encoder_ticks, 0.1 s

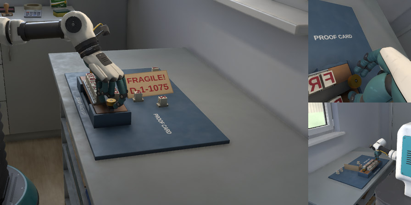R joints 32 28 63 4 -65 32, 559 -529 83, -1 -1 -100, 75 -66 -1, 36, tips 15 21 124, 24 73 125, 6 73 125, -10 40 66, -22 39 59. Torso joints 412. Base. Camera 473 -1571 548, 18 89 -41, 98 -18 5
2415,2361,2762,2094,1304,2407,36,15,21,124,24,73,125,6,73,125,-10,40,66,-22,39,59,412,0,0,2048

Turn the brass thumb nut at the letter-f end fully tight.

2413,2369,2767,2126,1314,2371,37,15,21,124,24,72,126,6,73,126,-10,41,65,-21,39,59,412,0,0,2048
